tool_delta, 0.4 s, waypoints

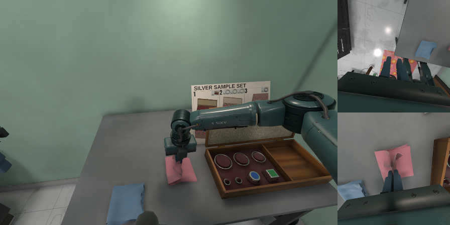R 41 494 330, 0 100 1, 99 0 16, 3. L -387 286 174, 0 100 -1, 99 0 14, 16. Base. Head -8 37. Camera 568, 0 60 80, 100 0 0

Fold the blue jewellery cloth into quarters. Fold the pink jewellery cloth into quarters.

R498532537500500500498 L500500500 B500500500
